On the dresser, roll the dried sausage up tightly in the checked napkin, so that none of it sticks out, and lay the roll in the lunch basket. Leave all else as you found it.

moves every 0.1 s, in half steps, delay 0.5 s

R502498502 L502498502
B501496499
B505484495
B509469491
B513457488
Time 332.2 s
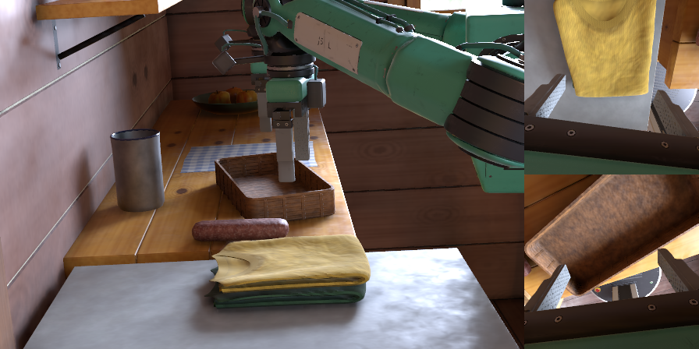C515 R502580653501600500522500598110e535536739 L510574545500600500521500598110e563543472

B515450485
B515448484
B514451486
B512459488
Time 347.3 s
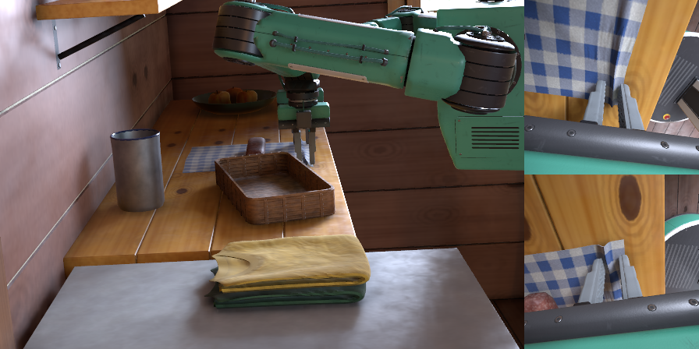C515 R519615771500600500600500497019e595554824 L520614718501600500600499497016e493534632

hold
hold
R496486499501500496500 L493484498499500496500
R489466499499500490500 L487460497499500490500
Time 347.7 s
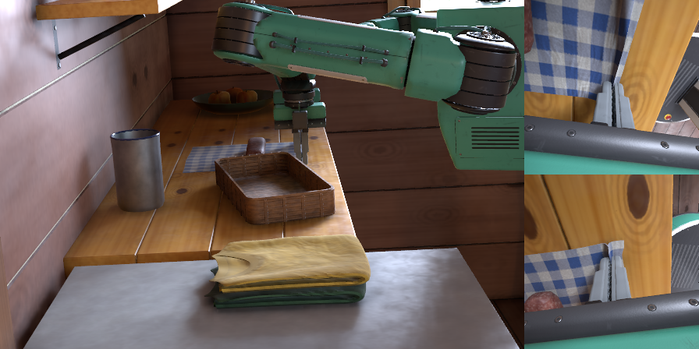C515 R517615771501600500600499497002e593554823 L518614718501600500600499497002e492534632

R485450498500500485500 L483444498500500484500
R483446496501500481500 L483442496499500482500
R477450498501500481500 L474446496499500482500e497500486
R471456499499500482500 L465452499501500481500e497500488
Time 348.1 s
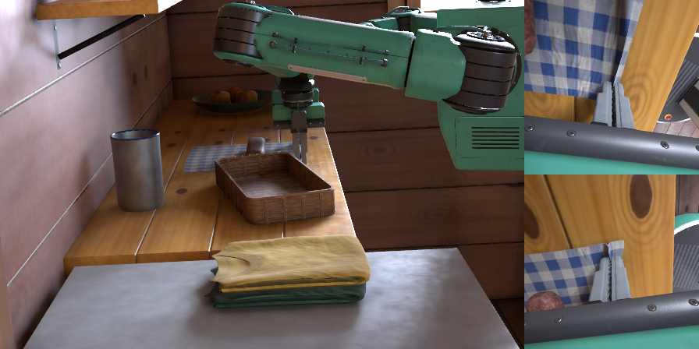C515 R516615771501600500600499497002e592554823 L518614718501600500600499497002e492534631

R463464499499500482500 L456460499501498481500
R456472499499500482500 L452470498499500482500
R454480497499500482500e436476460 L448480499499500482500
R452490500501500481500e435468455 L446492499499500482500
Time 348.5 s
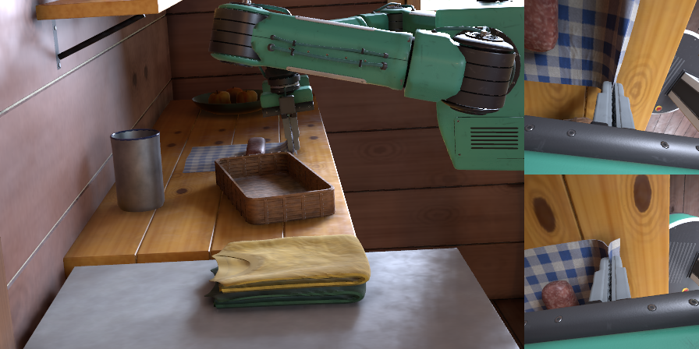C515 R513606771512599500599488497002e585551820 L514604718512599499599488497002e492534627

R452500500501500481500e436470450 L446502497500500484500
R454510497500500484500e437480448 L448514497500500484500
R458522498500498484500e437494446 L454526497500500484500
R465532499499498482500e438502443 L460536498499500482500
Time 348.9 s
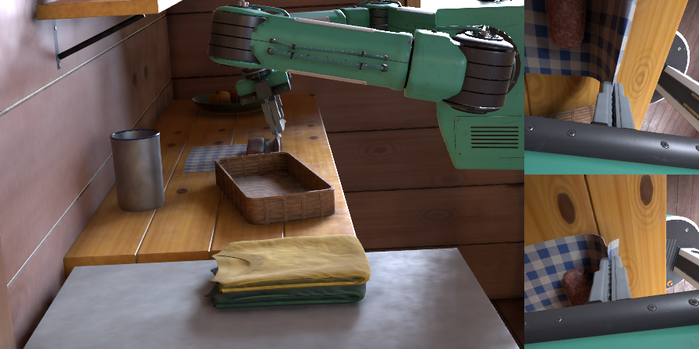C515 R505599771526597499597474498002e573547814 L504596718526597499597474497002e491535625

R477542500501500481500e445506446 L473546499499500482500
R485546500502500483500e457510451 L487552499500500484500
R493542498500500485500e461522458 L500550498500500485500
R498534499501500487519 L507542496501500487519
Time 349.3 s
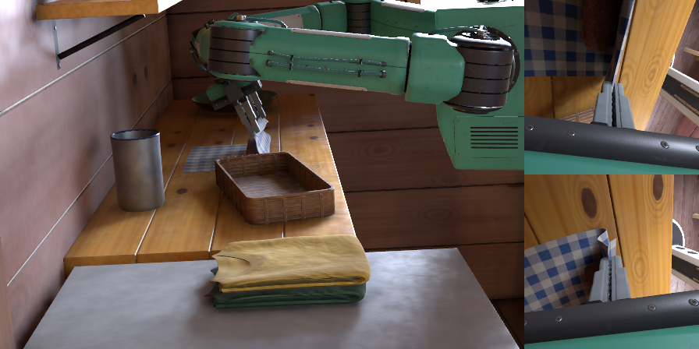C515 R494599771539592499592461497002e560541804 L492596718539592499592461498002e490541627

L507520496500500492500
R500500498 L501500498
R494496500500500500500 L496496499
R485490498500500502500 L485490500499500504500
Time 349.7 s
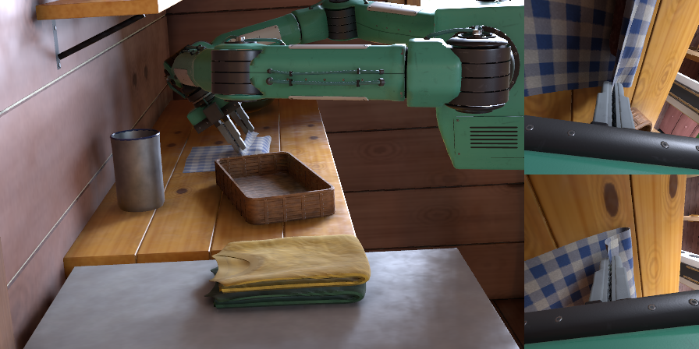C515 R488606771551586499586449498002e548542793 L485604718551586499586449498002e491551632

R470474497500500515500 L471476499500500516500
R458462498501500529500 L458464498501500527500
R456466499502502531500 L456466499500496531500e501456504
R458478498502506526503 L460478498499492527503e502464500
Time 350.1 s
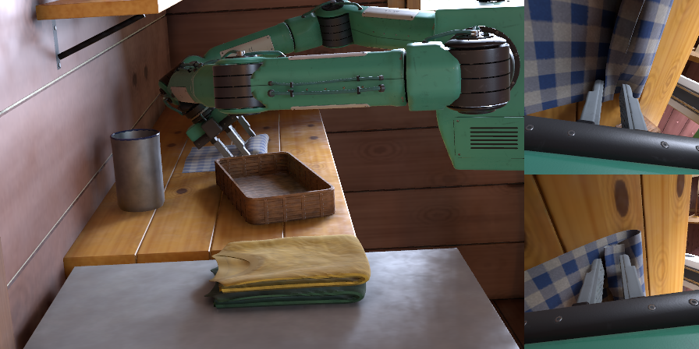C515 R487612771557582499582443498021e545545790 L486611718558582499582442498021e491556634

R463488499504516524500 L465490499498486523500e501476498
R469498500506524523503 L471498499497478521503e500480494
R469500500506526523500 L471500499496474524500e500482498
R467500498506528523500 L471502499496472524500
